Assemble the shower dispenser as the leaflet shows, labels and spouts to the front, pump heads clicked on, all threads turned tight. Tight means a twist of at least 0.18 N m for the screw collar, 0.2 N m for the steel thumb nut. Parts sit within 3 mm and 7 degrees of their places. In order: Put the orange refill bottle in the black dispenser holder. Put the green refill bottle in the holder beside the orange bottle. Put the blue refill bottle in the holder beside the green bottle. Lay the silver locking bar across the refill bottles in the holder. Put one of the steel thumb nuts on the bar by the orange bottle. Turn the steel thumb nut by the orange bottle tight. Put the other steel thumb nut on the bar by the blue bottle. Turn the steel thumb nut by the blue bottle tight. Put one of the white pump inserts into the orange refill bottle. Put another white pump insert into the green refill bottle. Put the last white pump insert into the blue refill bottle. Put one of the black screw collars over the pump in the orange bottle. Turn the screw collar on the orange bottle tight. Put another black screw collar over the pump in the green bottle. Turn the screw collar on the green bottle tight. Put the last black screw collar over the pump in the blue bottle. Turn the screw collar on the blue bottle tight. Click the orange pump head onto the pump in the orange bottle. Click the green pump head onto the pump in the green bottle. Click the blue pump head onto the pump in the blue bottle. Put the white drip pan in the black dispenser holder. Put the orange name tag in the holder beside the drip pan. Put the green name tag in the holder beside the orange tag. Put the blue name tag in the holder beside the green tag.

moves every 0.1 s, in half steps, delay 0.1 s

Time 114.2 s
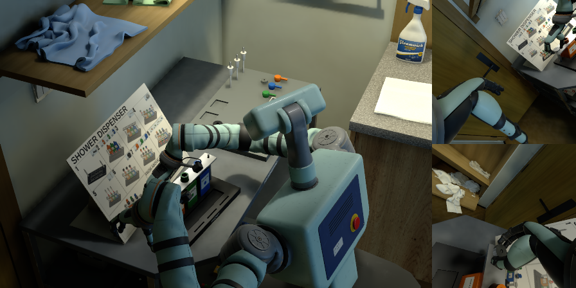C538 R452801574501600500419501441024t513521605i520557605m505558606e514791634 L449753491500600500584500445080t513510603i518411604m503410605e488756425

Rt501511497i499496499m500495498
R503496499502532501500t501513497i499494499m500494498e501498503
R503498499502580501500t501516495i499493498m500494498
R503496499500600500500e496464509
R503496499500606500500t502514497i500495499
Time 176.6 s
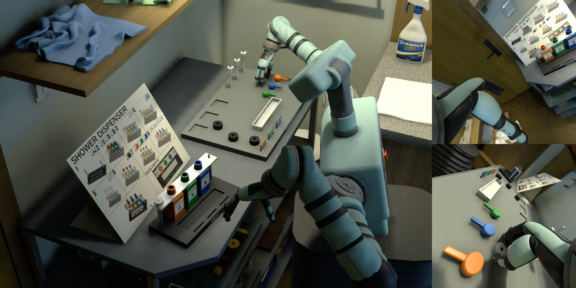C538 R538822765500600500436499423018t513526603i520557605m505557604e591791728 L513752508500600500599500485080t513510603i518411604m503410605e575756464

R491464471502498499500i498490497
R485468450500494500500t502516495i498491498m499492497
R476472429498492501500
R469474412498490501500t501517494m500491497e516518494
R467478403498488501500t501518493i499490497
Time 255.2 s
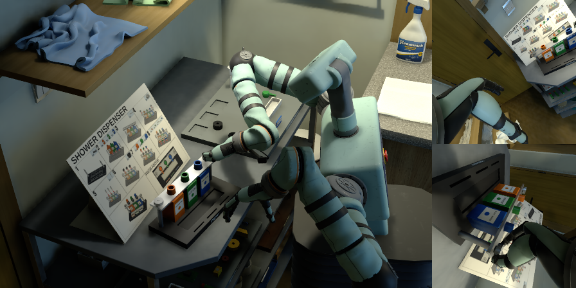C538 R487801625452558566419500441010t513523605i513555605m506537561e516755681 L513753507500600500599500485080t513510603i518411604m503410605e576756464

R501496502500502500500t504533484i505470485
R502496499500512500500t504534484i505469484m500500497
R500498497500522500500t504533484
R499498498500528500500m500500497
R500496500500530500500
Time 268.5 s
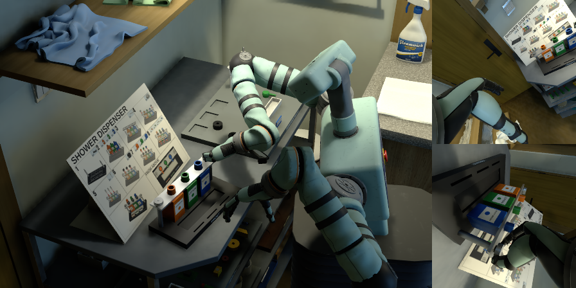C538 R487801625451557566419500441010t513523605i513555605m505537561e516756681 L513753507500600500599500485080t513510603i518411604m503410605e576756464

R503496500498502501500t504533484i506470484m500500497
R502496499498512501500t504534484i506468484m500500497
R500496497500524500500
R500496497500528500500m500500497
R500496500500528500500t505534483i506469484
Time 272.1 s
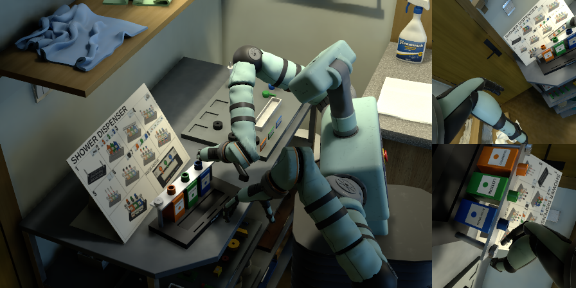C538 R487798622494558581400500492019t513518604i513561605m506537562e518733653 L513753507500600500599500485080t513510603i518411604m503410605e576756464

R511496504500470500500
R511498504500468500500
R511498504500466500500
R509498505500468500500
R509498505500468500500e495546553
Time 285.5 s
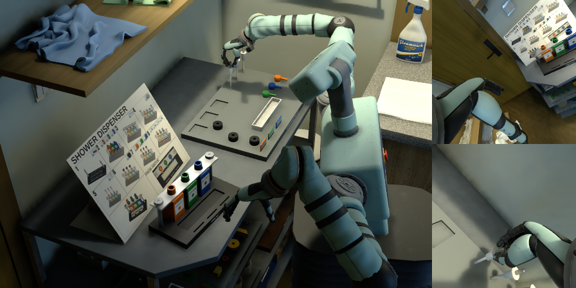C538 R505800758495600502409494542006t512530604i520549605m505548605e598748723 L513752508500600500599500485080t513510603i518411604m503410605e576756464

Rt501505498i500498499m500496499
Rt500501500m500499500
Rt500503499i500498500
Rt500502500
Rm500499499
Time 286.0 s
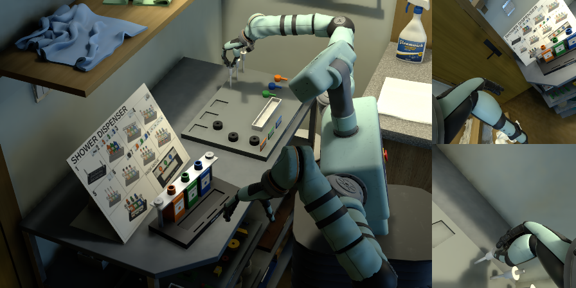C538 R505800758495600502409494542003t513532604i520547605m505547605e598748723 L513752508500600500599500485080t513510603i518411604m503410605e576756464

hold
hold
R502480499
R502464499t500502499
R501460492
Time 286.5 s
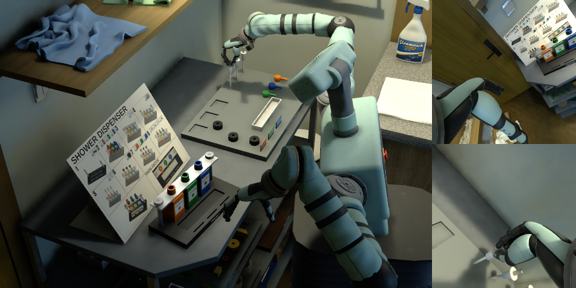C538 R505796758495600502409494542002t513532604i520547605m506547605e598748723 L513752508500600500599500485080t513510603i518411604m503410605e576756464

R498464481
R491468461
R485474437
R481478417t500502500i500499500
R477480403t500503500m500498500
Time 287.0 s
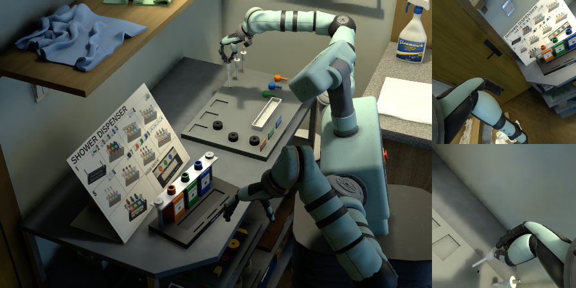C538 R502789744495600502409494542002t513532604i520547605m506547605e599747723 L513752508500600500599500485080t513510603i518411604m503410605e576756464

R474480399t500503499
R473480398t500504499i500498500
R473480398m500497499
R474480399
R476480398m500498499
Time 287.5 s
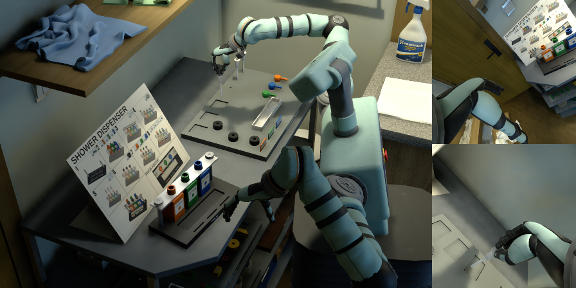C538 R495784719495600503409494542001t513533604i520546605m506547605e593747724 L513752508500600500599500485080t513510603i518411604m503410605e576756464

R476480398t499502499
R474480399t499501500e426500499
R474480399i499500500m500499500
R474478397t500501500
R474480399i500501500
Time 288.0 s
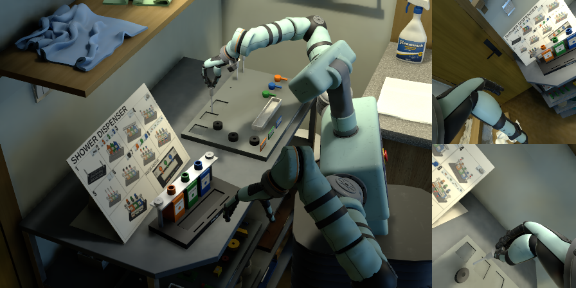C538 R487779688495600502409494542002t513532604i520546605m506547606e570747723 L513752508500600500599500485080t513510603i518411604m503410605e576756464

R474480399t500501500
R474480399
R476480398
R476480398
R475480401
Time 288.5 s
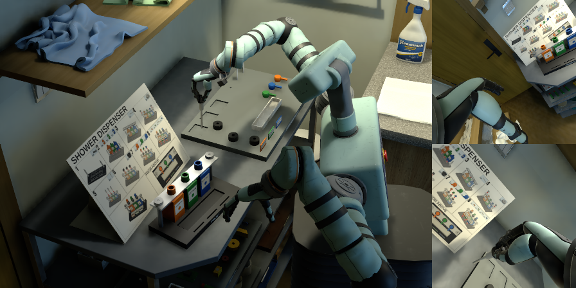C538 R480774660495600502409495542003t513532605i520547605m506547606e545742711 L513752507500600500599500485080t513510603i518411604m503410605e576756464

R475480401
R477480400
R477482400t500501499
R475480401
R475480401
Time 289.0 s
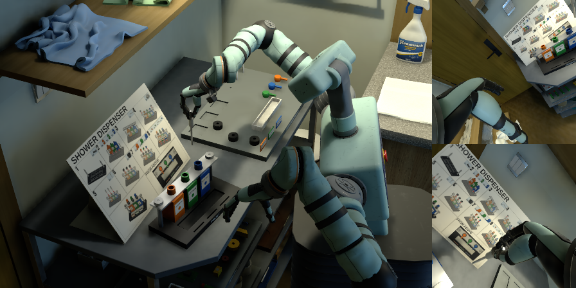C538 R472770632496600503409495542003t513532604i520547605m506547606e529734688 L513753507500600500599500485080t513510603i518411604m503410605e576756464

R475480401
R475480401
R477480403t500502500i500499500
R475480404t500503500
R475480407m499498499e480510400
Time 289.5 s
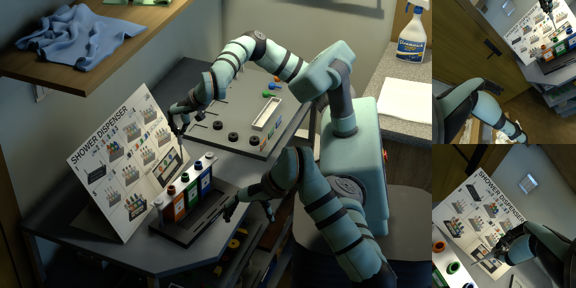C538 R465765604496600503409495542002t513532604i520547605m506547606e521729661 L513753507500600500599500485080t513510603i518411604m503410605e576756464

R477482413t500502499
R484488433m500499499
R489494455
R494508477t500501500
R501520494
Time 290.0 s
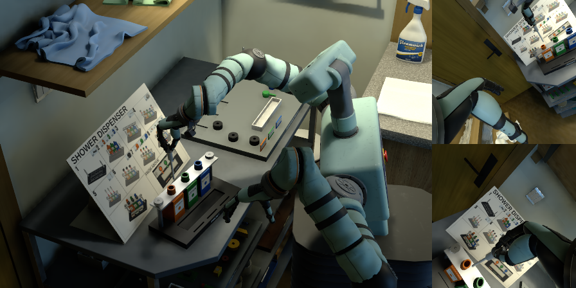C538 R461763587496600503409495542002t513532604i520547605m506547605e519731643 L513753507500600500599500485080t513510603i518411604m503410605e576756464

R501514502
R503502503498500501500
hold
Rt500501500
hold
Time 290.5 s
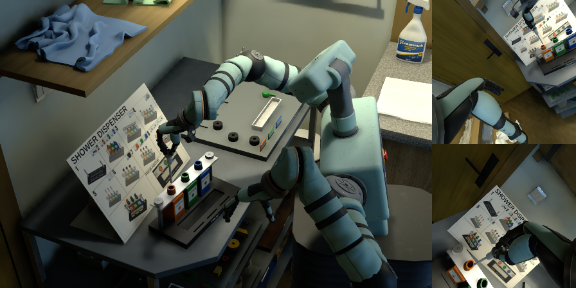C538 R461766586495600502409494542002t513532605i520547605m506547605e519733643 L513753507500600500599500485080t513510603i518411604m503410605e576756464

hold
hold
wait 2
R504498505
hold
hold
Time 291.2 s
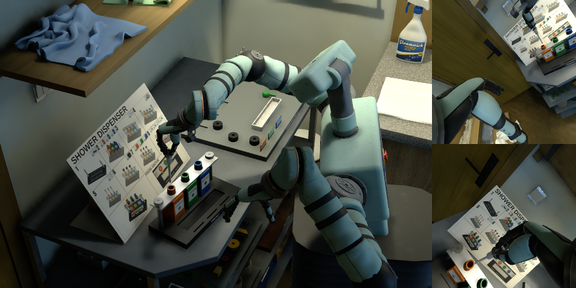C538 R461766587495600502409494542002t513532605i520547605m506547605e519733643 L513753507500600500599500485080t513510603i518411604m503410605e576756464

hold
R503502503494500499500
R501506502490500498500
R501514502493500498500
R504520502
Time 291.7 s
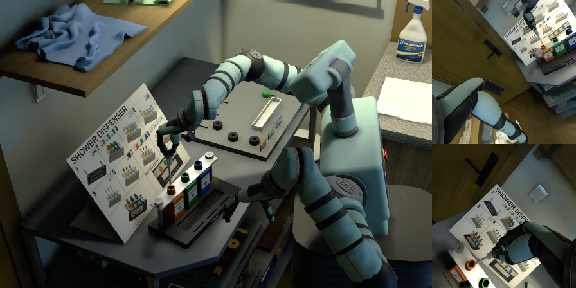C538 R460767587496600498409497542002t513532605i520547605m506547605e518734645 L513753507500600500599500485080t513510603i518411604m503410605e576756464

R504526502
R503532500
R503546500
R503558503
R503554503
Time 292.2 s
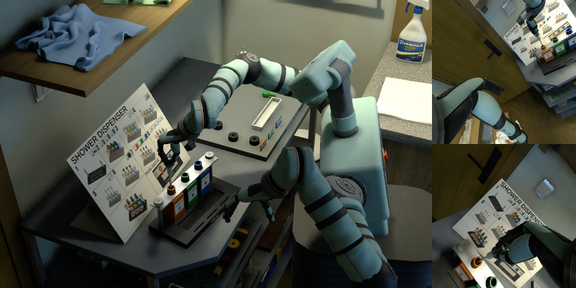C538 R461777587496600497409497542002t513532605i520546605m506547605e516738646 L513753507500600500599500485080t513510603i518411604m503410605e576756464

R504544502
R504534502
R503526503
R503522500
R503524500
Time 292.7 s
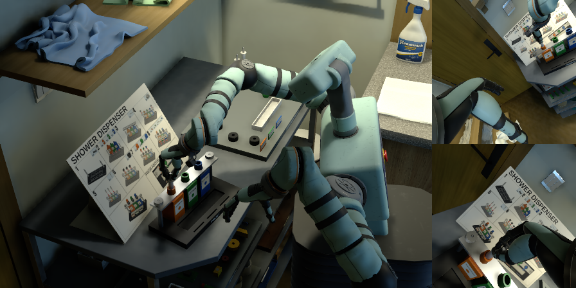C538 R461790587496600497409497542002t513532605i520546605m506547605e513744647 L513753507500600500599500485080t513510603i518411604m503410605e576756464

R503524503
R503520503
hold
R504500502
hold
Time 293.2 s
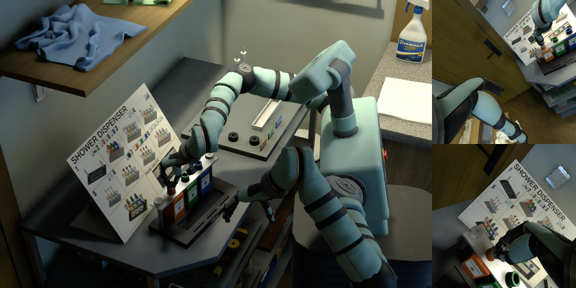C538 R461795587496600497409497542002t513532605i520546605m506547605e512746648 L513753507500600500599500485080t513510603i518411604m503410605e576756464

hold
R501498502
Rt500501500m500499500
Rt500499500i500501500m500501500
Rt500498500i500502500m500502500
Rt500498500i500503500m500503500
Rt500497500i500503500m500503500
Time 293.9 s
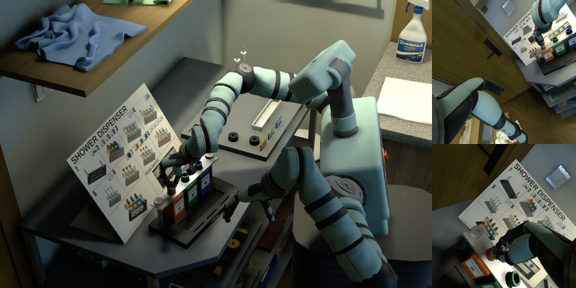C538 R461795587496600497409498542006t513530605i520548605m506548605e512746648 L513753507500600500599500485080t513510603i518411604m503410605e576756464

Rt500494500i500506500m500506500
hold
hold
hold
hold
hold
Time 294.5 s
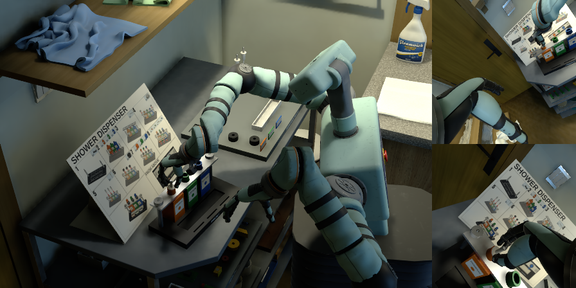C538 R461795587496600497409498542017t513524605i520554605m506554605e512746648 L513753507500600500599500485080t513510603i518411604m503410605e576756464

R503478503
R504462505i500501500m500501500
R507458515
R511460530
R518474553
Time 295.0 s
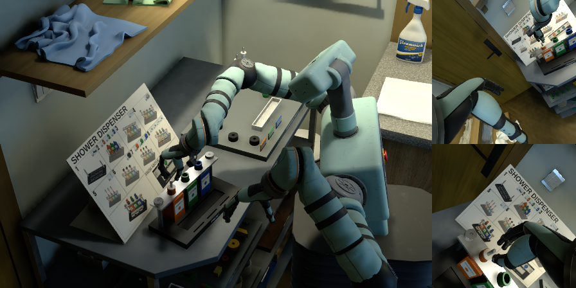C538 R462787590496600497409497542018t513524605i520555605m506555605e514742651 L513753507500600500599500485080t513510603i518411604m503410605e576756464

R524488576e507494575
R528496594e511500589
R530498602e519502596
R531498604
R533500603
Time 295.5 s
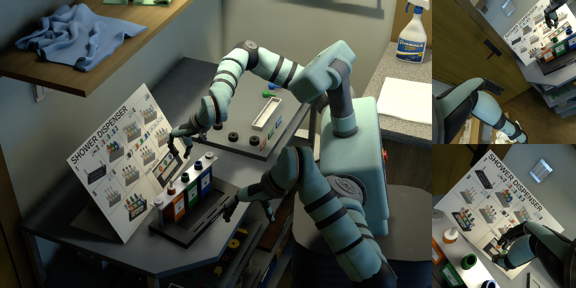C538 R467786611495600497409497542018t513524605i520555605m506555605e517740671 L513753507500600500599500485080t513510603i518411604m503410605e576756464

R533500603503500497500
R531500604
R531500604
R531500604
R531500604503502500500
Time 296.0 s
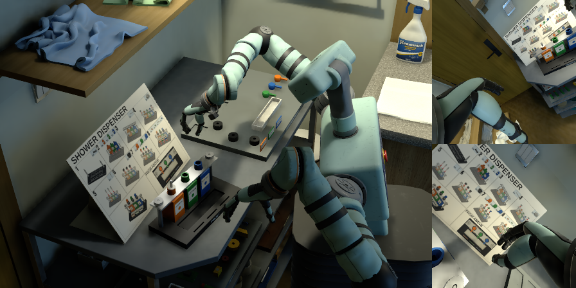C538 R475787640496600498409497542018t513524605i520555605m506555605e530742696 L513753507500600500599500485080t513510603i518411604m503410605e576756464

R531500604
R531500601502500499500
R531500601
R531500604
R531500604
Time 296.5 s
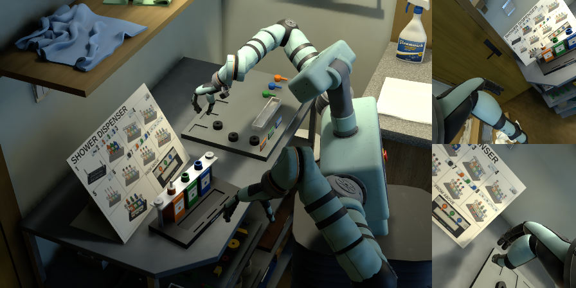C538 R483788668495600498409496542018t513524605i520555605m506555605e551746716 L513752507500600500599500485080t513510603i518411604m503410605e576756464

R531498601502500499500
R530498600
R530500600503500500500
R531500601
R531498601
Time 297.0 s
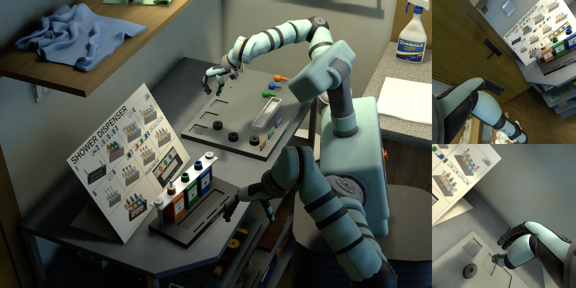C538 R492788699495600500409496542018t513524605i520555605m506555605e582748725 L513752508500600500599500485080t513510603i518411604m503410605e576756464

R531500601
R531500601
R530498600503502500500
R530498600
R531500601
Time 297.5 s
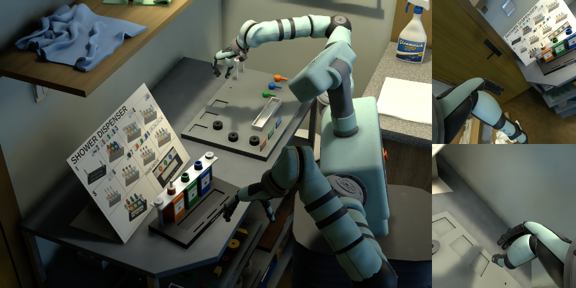C538 R500789727495600500409496542018t513524605i520555605m506555605e597747723 L513752508500600500599500485080t513510603i518411604m503410605e576756464

R531500601
R532500598503500500500
R530498600e507508502
R530498600e498510504
R529500595e491508505
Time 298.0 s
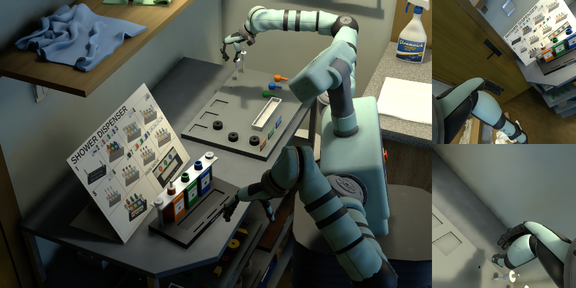C538 R506789753495600501409495542018t513524605i520555605m506555605e601747722 L513752508500600500599500485080t513510603i518411604m503410605e576756464

R530502590
R522500570
R515502547
R509512524
R504520507
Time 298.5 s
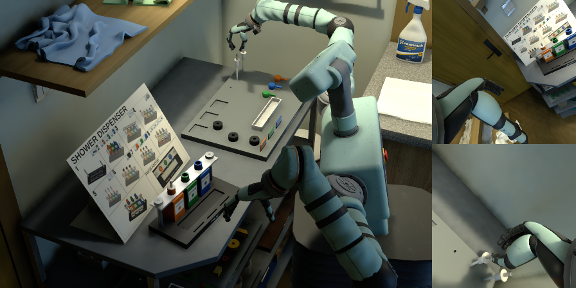C538 R512792772495600501409495542018t513524605i520555605m506555605e597749724 L513752508500600500599500485080t513510603i518411604m503410605e576756464

R503512500
R502502499
hold
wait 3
R502496496
R501496494
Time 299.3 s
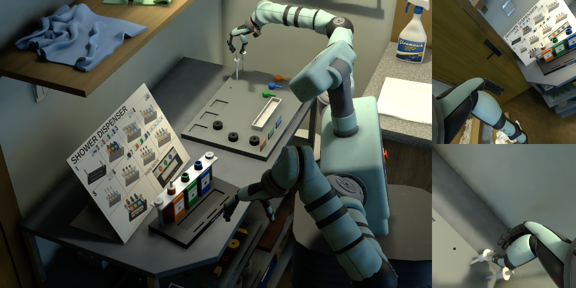C538 R512794773495600501409495542018t513524605i520555605m506555605e597749724 L513752508500600500599500485080t513510603i518411604m503410605e576756464

hold
hold
R501510494
R500522490503500500500
R501524492
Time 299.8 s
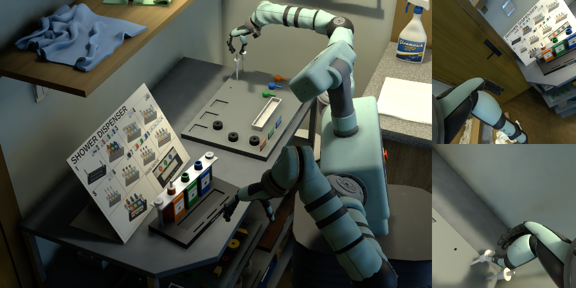C538 R512795772495600501409495542018t513524605i520555605m506555605e597749724 L513752508500600500599500485080t513510603i518411604m503410605e576756464

R502520496
R503510497
hold
R503498500
Rt500504499i500497500m500498500
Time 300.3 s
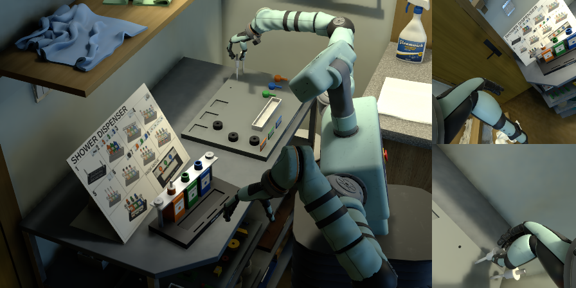C538 R512800771495600503409494542018t513524605i520555605m506555605e598749724 L513752508500600500599500485080t513510603i518411604m503410605e576756464

R502496499t500507499i500495500m500495500
Rt500506500i500495500
Ri500495500m500495500
Rt500499500i500499500m500499500
Rt500505498i499497499m499497499
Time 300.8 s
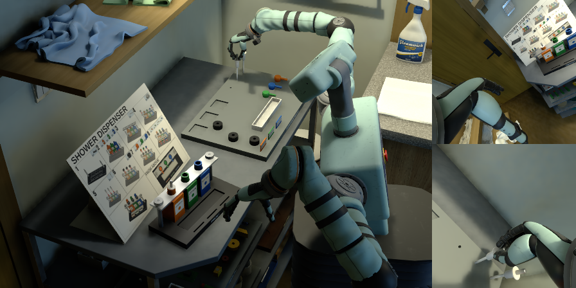C538 R512800771495600503409495542006t513530605i520549605m506550605e598749724 L513752508500600500599500485080t513510603i518411604m503410605e576756464

Rt500501500i500498500m500498500
Rt500502500i500498500m500499500
Rt500503499i500498499m500499499
Rt500503499i500499499m500499499
Rt500503499i500499500m500498500
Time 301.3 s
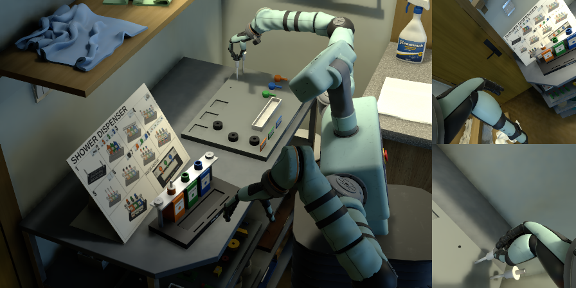C538 R512800771495600503409495542002t513533604i520546605m505549605e598749724 L513752508500600500599500485080t513510603i518411604m503410605e576756464

R502494499m500498500
R502480499
R500464497
R501460492
R498464481
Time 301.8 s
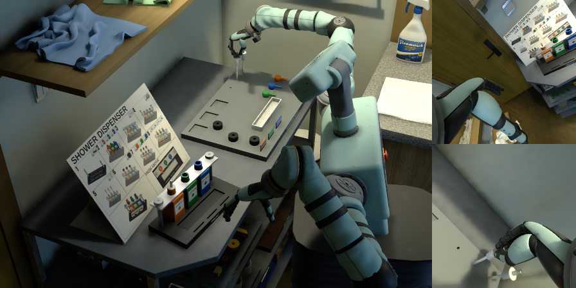C538 R512796771495600503409494542002t513533604i520546605m506549605e598749724 L513752508500600500599500485080t513510603i518411604m503410605e576756464

R493470459
R488474438
R481478417
R478480404m500498499
R476478398
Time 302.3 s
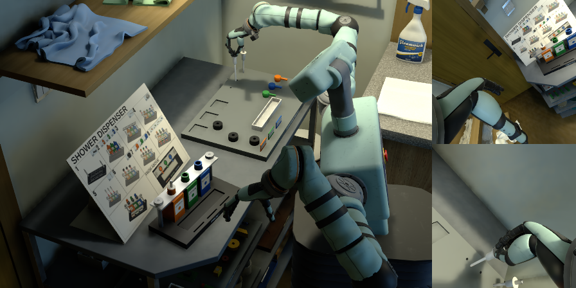C538 R509789758495600503410494542002t513533604i520546605m506549605e601747722 L513752508500600500599500485080t513510603i518411604m503410605e576756464

R474478397m500497499
R476480398t500503499i500499499e485504504
R476482398e478506508
R476480398
R476480398
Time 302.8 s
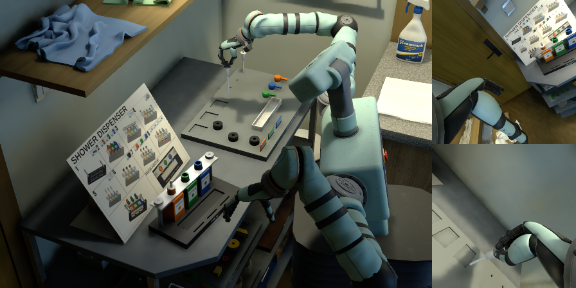C538 R502784730495600503410494542001t513533604i520545604m506548605e599747723 L513752508500600500599500485080t513510603i518411604m503410605e575756464

R476480398
R476480398
R476480398
R477480400
R477480400
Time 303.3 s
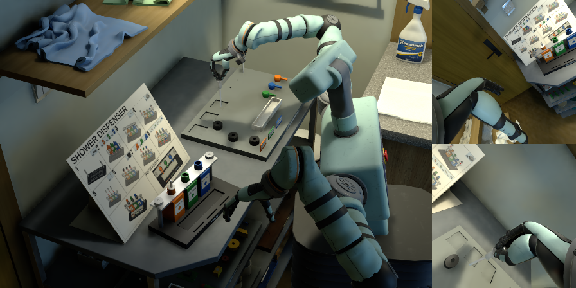C538 R495779702495600503410494542001t514533604i520545604m506548605e584747724 L513752508500600500599500485080t513510603i518411604m503410605e576756464

R476480398
R476480398e407488478
R477480400498500501500e410478466
R477480400
R477480400
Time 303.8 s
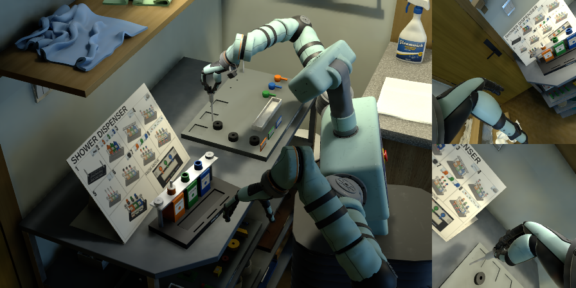C538 R487774671495600503410494542001t514533604i520545604m506548605e555743716 L513753508500600500599500485080t513510603i518411604m503410605e576756464

R477480400
R477480400
R477480400
R477480400500498503500
R478480401
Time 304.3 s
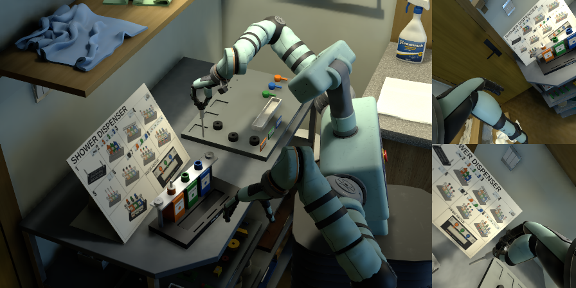C538 R480769643495600503410494542001t514533604i520545604m506548605e535734697 L513753507500600500599500485080t513510603i518411604m503410605e576756464

R478480401
R477480403
R477482403e458492408
R478482407
R480482413
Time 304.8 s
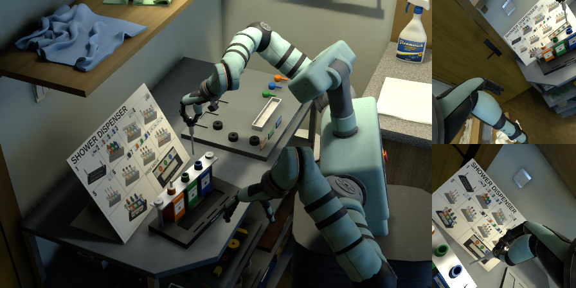C538 R474765615495600503409494542001t514533604i520545604m506548605e524728671 L513753507500600500599500485080t513510603i518411604m503410605e576756464

R485488432
R490494454
R495508478
R501518494
R501514502
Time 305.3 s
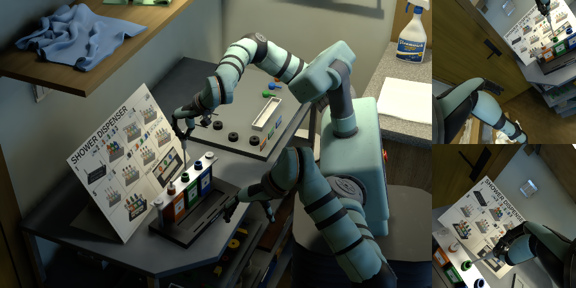C538 R470765600494600503409494542001t514533604i520545604m506548605e521729659 L513753507500600500599500485080t513510603i518411604m503410605e575756464

hold
hold
hold
hold
hold
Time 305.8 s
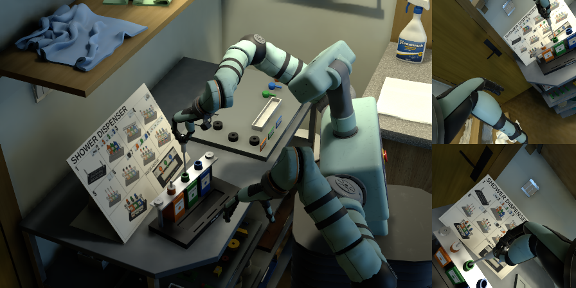C538 R470766600494600503409493542001t514533604i520545604m506548605e521729660 L513753507500600500599500485080t513510603i518411604m503410605e576756464

R505498506m499497498
R505498506
hold
hold
R503504497
